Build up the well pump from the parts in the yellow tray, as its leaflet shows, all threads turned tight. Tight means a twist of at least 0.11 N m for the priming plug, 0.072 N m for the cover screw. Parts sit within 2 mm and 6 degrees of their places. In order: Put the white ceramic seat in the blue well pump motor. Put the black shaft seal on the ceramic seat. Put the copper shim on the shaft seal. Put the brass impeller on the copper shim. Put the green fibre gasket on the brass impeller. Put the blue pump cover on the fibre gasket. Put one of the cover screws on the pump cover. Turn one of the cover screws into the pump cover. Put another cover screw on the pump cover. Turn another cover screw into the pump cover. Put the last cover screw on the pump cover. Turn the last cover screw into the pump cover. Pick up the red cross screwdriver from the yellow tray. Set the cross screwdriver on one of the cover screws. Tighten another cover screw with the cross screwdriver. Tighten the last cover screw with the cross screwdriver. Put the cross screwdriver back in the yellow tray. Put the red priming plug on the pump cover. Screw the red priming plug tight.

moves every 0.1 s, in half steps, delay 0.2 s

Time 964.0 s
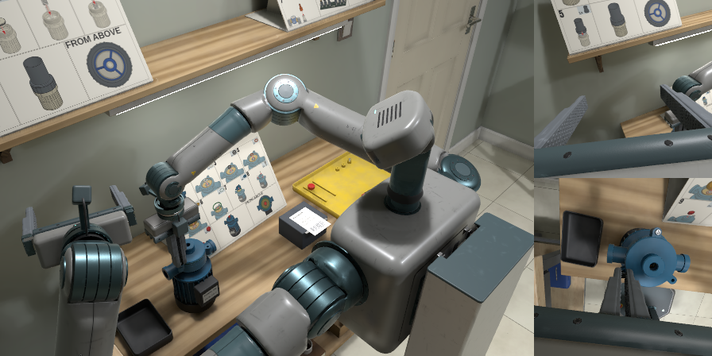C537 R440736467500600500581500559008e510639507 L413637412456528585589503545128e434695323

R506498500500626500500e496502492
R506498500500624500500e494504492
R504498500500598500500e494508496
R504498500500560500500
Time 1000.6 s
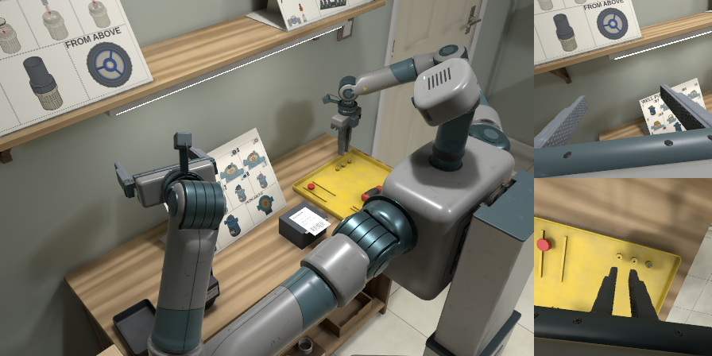C537 R571765633501600500562500579021e646665609 L443637445456528585589503545128e463696356

R523544527502478500500
R508530510
hold
hold
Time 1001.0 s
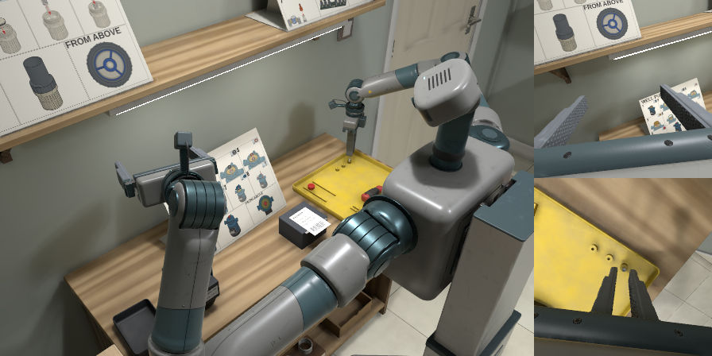C537 R579774643500600499538500592021e648671609 L443637445456528585589503545128e463696356

hold
hold
R502498500
hold
R500498498
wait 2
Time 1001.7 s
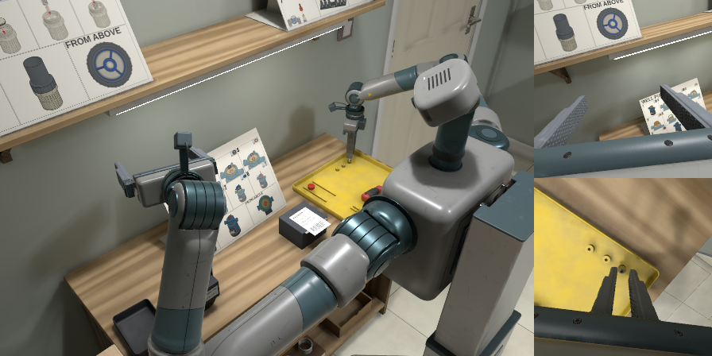C537 R579776643500600500538500593021e648672609 L443637445456528585589503545128e463696356

hold
hold
Re504514500
Re510528500
Re514538498 Le500498500
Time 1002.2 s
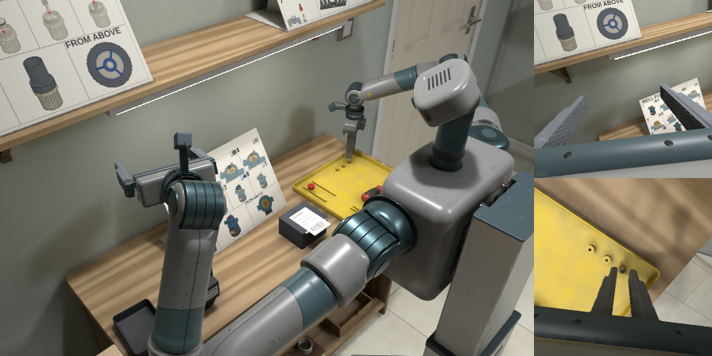C537 R578776643500600500538500593021e647672609 L443637445456528585589503545128e463696356

Re514542498 Le500498500
Re516544496
Re512544496
Re510544496
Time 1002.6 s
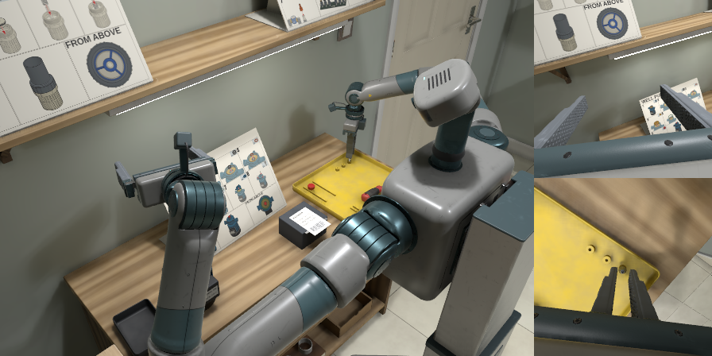C537 R579776643500600500538500593021e650677609 L443637445456528585589503545128e463696356

hold
hold
hold
hold
